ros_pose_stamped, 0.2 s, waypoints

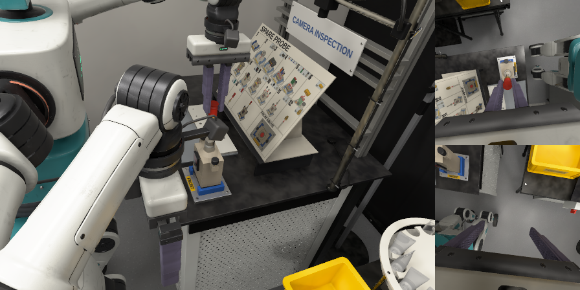R 230 -349 224, 0 0 -100, 0 -100 0, 128. L 425 -60 268, 0 0 -100, -100 0 0, 23. Base. Camera 179 -633 653, 33 70 -63, 93 -35 9
right_pose: {position: {x: 0.2301, y: -0.3495, z: 0.2240}, orientation: {x: -1.000, y: 0.000, z: 0.000, w: 0.001}}
right_gripper: {position: 0.1280}
left_pose: {position: {x: 0.4255, y: -0.0600, z: 0.2683}, orientation: {x: -0.706, y: 0.709, z: -0.002, w: 0.001}}
left_gripper: {position: 0.0228}
base: {forward: 0.0000, left: 0.0000, turn_left: 0.000}

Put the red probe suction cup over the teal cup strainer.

right_pose: {position: {x: 0.2301, y: -0.3496, z: 0.2239}, orientation: {x: -1.000, y: 0.000, z: 0.000, w: 0.001}}
left_pose: {position: {x: 0.4255, y: -0.0600, z: 0.2613}, orientation: {x: -0.705, y: 0.709, z: -0.001, w: 0.000}}
left_gripper: {position: 0.0126}
base: {forward: -0.0001, left: 0.0000, turn_left: 0.000}
